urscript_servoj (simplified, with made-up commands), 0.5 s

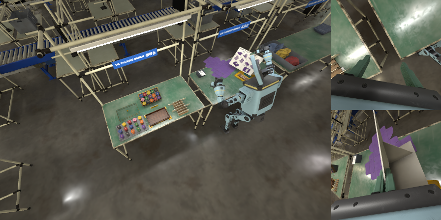R joints 96 50 -22 53 86 -90 -10, 655 -487 1098, 55 55 -63, 25 -83 -50, 3. L joints 104 98 -51 121 100 -100 -20, 352 485 1092, 22 0 -98, -68 -71 -15, 80. Torso joints 416. Base. Camera -477 1549 2548, 48 -20 -85, -44 -90 -4
right: servoj([1.6689, 0.8654, -0.3798, 0.9325, 1.5046, -1.5671, -0.1818])
right: rq_move(248)
left: servoj([1.8165, 1.7154, -0.8981, 2.1095, 1.7538, -1.7539, -0.3442])
left: rq_move(70)
set_torso([0.416])
set_base([0.000, 0.000, 0.0000])

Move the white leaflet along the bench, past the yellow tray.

right: servoj([1.6800, 0.8995, -0.3623, 0.8692, 1.4524, -1.4965, -0.1583])
right: rq_move(255)
left: servoj([1.8168, 1.7160, -0.8978, 2.1108, 1.7540, -1.7543, -0.3435])
set_base([0.000, 0.000, 0.0001])
